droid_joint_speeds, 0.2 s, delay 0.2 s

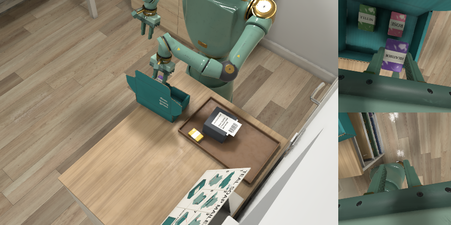R joints 114 56 -102 142 -128 100 55, 369 -204 979, 21 0 -98, 0 -100 0, 36. L joints 75 9 -71 93 97 -127 122, 510 0 909, 25 1 -97, 7 -100 0, 41. Torso joints 289. Base. Camera 1219 616 2061, -43 -34 -84, -64 77 2

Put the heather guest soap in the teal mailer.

[0.00, 0.00, 0.00, 0.00, 0.00, 0.00, 0.00, 0.67, -0.26, -0.01, -0.06, -0.11, -0.43, 0.28, -0.19, 0.72, 0.000, 0.000, 0.000, 0.00]
